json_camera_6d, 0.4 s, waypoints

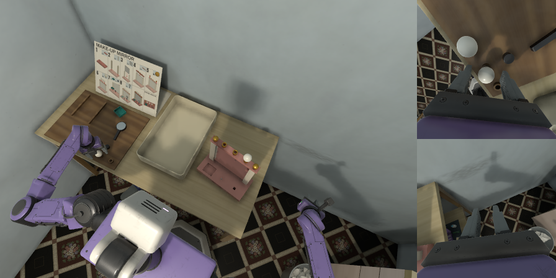R 458 274 1015, 42 -16 89, 77 59 -25, 30. L -567 74 1173, -5 45 89, 91 -35 22, 65. Base. Camera 1935, 4 -44 -89
{"right": {"position": [0.458, 0.274, 1.015], "rotation": [0.488, -0.789, -0.372, 0.767, 0.592, -0.249], "gripper": 0.030}, "left": {"position": [-0.567, 0.074, 1.173], "rotation": [-0.410, -0.824, 0.391, 0.911, -0.347, 0.223], "gripper": 0.065}, "base": [0.000, 0.000, 0.000]}

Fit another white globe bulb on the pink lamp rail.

{"right": {"position": [0.458, 0.273, 1.016], "rotation": [0.488, -0.789, -0.373, 0.767, 0.592, -0.249], "gripper": 0.030}, "left": {"position": [-0.567, 0.075, 1.176], "rotation": [-0.418, -0.822, 0.386, 0.907, -0.356, 0.225], "gripper": 0.065}, "base": [0.000, 0.000, 0.000]}
